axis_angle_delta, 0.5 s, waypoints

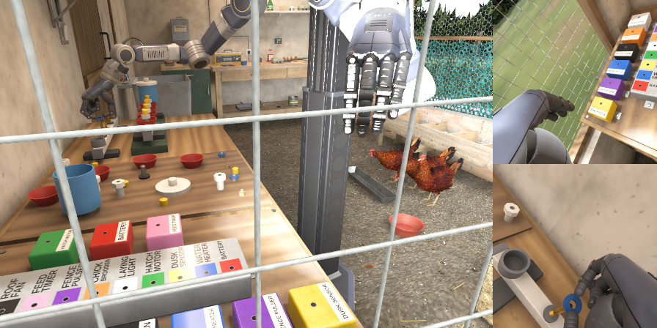R 617 -318 961, 0 0 -100, 100 9 0, 11, tips 18 29 106, 18 64 108, 6 45 65, -10 42 58, -21 41 52. L 322 551 1110, 0 0 -100, -77 -64 0, 96, tips 15 12 123, 21 -106 124, 4 -106 125, -13 -107 122, -28 -104 102. Base. Camera 672 876 1221, -43 -82 -38, -88 47 -2

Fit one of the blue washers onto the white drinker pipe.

right position: 0.1 -0.1 -2.2; gripper: 0.7; thumb: 0.0 0.2 -0.2; index: 0.1 -0.4 -0.2; middle: 0.0 0.0 0.0; ring: 0.0 0.0 0.0; little: 0.1 -0.1 0.0
left position: 0.0 0.0 0.0
base: 0.0 0.0 0.0
